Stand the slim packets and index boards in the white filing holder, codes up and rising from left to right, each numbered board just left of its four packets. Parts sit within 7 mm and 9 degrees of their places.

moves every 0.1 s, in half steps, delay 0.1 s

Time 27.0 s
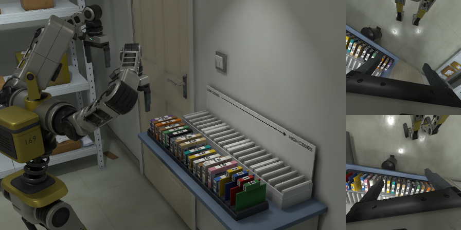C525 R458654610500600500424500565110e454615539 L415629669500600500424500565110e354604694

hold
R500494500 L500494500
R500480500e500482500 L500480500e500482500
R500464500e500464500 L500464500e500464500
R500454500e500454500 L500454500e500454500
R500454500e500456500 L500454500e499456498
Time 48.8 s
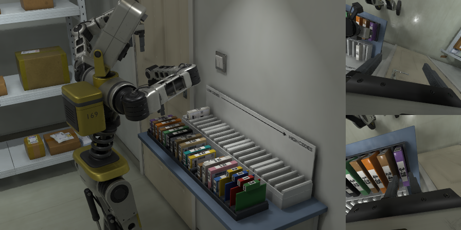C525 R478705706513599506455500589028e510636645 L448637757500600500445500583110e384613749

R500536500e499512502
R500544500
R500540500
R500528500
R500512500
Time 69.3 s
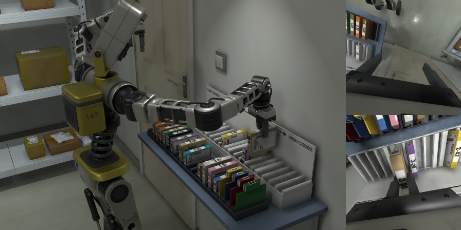C525 R580691603512599506455500589021e522640549 L448637757500600500445500583110e384613749

R498564501
R498544501
R500526500
R500512500
hold
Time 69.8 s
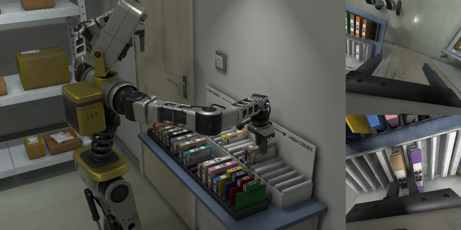C525 R580704603512599506455500589021e522642549 L448637757500600500445500583110e384613749

hold
R500502500500500500515
R500502500500500500504
hold
hold
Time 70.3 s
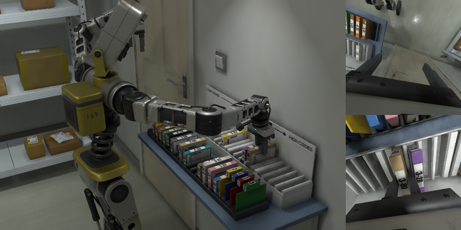C525 R580704603512599506455500589025e522643549 L448637757500600500445500583110e384613749

R500496500
R500478500
R500454500
R500424500
R497404497
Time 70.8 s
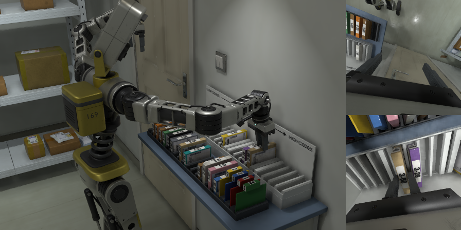C525 R580698603513599506455500589025e522642549 L448637757500600500445500583110e384613749

R493396488e495474495
R487406476e489472489
R481442462
R473480447
R466512428
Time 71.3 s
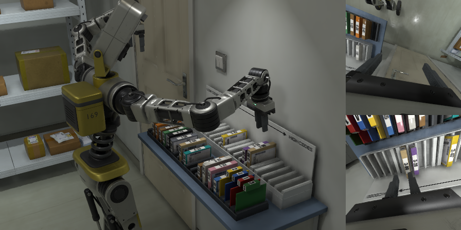C525 R576676595513599506455500589025e517637543 L448637757500600500445500583110e384613749

R458528414
R454536407
R454536405
R452536405
R452538407
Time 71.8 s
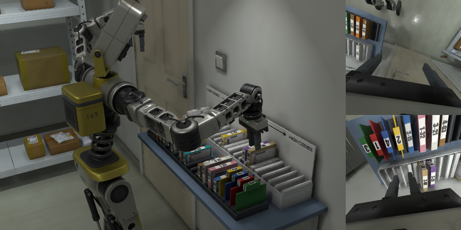C525 R564685570513599506455500589025e499645526 L448637757500600500445500583110e384613749

R455540411
R462544419e428528472
R473544447e450520482
R489540476
R495524491
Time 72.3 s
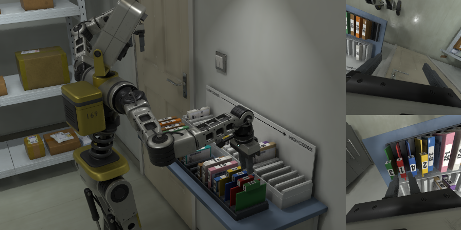C525 R556695553513599507455500589025e484651520 L448637757500600500445500583110e384613749

hold
R500500500
hold
R501504502
R501518502
R502536499
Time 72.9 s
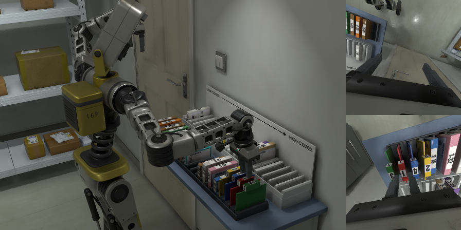C525 R555698553513599506455500589025e483651519 L448637757500600500445500583110e384613749

R502544499
R500540500
R500526500
R499512498
R500502500
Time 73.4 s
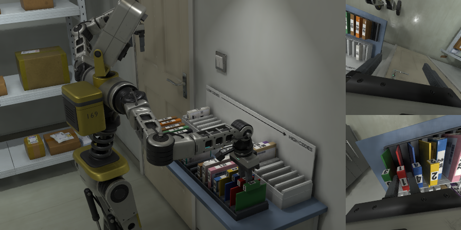C525 R556707552512599506455500589025e483650519 L448637757500600500445500583110e384613749

hold
R500500500500500500475
R500500500
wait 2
R500498500
R500484500
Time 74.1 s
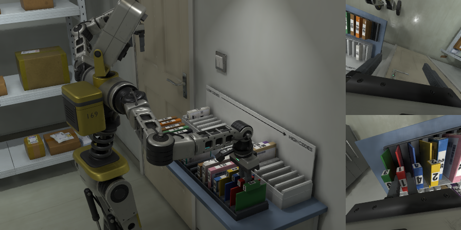C525 R556707552513599506455500589017e483650519 L448637757500600500445500583110e384613749

R500466500
R500440500e502506501
R500420500e507506502
R500410500
R501408502
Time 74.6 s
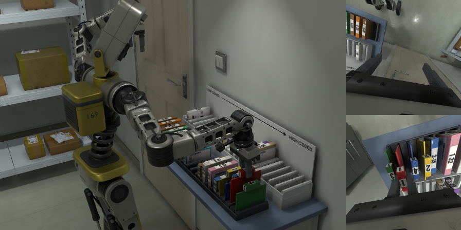C525 R556692552513599506455500589017e484651520 L448637757500600500445500583110e384613749

R501408502
R500414500
R500436500
R500458500
R500478500
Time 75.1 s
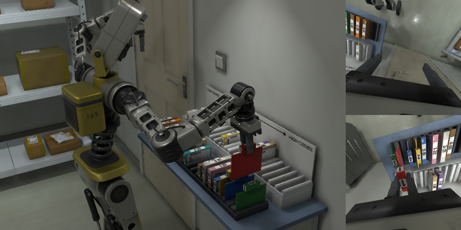C525 R555671553513599506455500589017e490648522 L448637757500600500445500583110e384613749

hold
hold
hold
R496500518
R493498537
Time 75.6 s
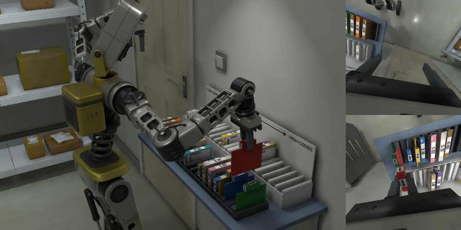C525 R555669553513599506455500589017e490648522 L448637757500600500445500583110e384613749

R489496565
R483494592
R480494605
R479494607
R479494607
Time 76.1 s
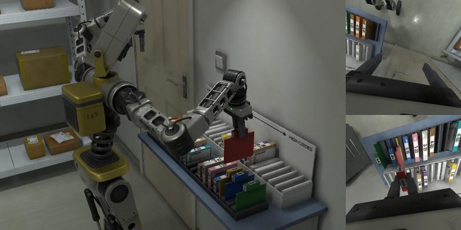C525 R550668577513599506455501589017e499644526 L448637757500600500445500583110e384613749

R479492607
R478492610
R480494609e555470549
R479494607
R479492605
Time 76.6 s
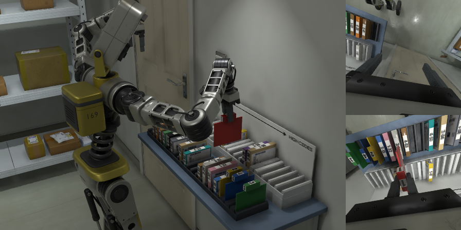C525 R544666607513599506455501589017e515637540 L448637757500600500445500583110e384613749

R477494608
R480492609
R482494609
R479494607e538472589
R479492607e530466596
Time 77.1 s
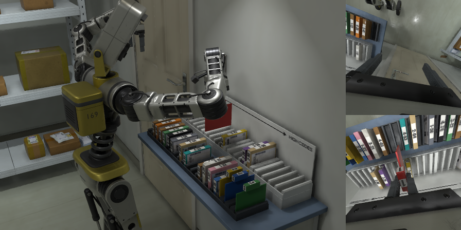C525 R539665633512599506455501589017e526631558 L448637757500600500445500583110e384613749

R479492607
R479494607
R479494607
R479492607
R479492607
